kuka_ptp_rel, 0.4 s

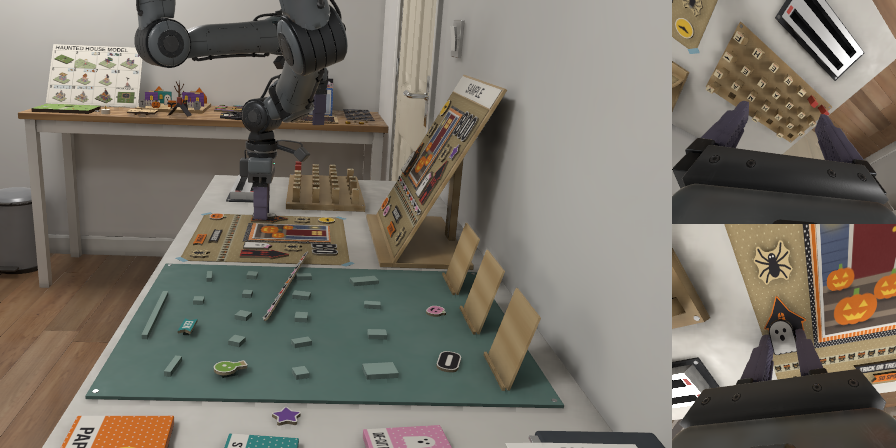R joints 22 -2 -80 62 -47 -60 -26, 228 93 818, 0 0 -100, -52 -85 0, 34. L joints 0 0 2 101 0 -101 -2, 430 259 993, 0 0 -100, 0 100 0, 94. Torso joints 738. Base. Camera -387 -1173 1214, 52 81 -29, 85 -53 4

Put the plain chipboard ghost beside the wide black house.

R: PTP_REL {A1 0.00, A2 0.12, A3 0.00, A4 0.08, A5 0.05, A6 0.12, A7 -0.08}
R: GRIP(48.6)
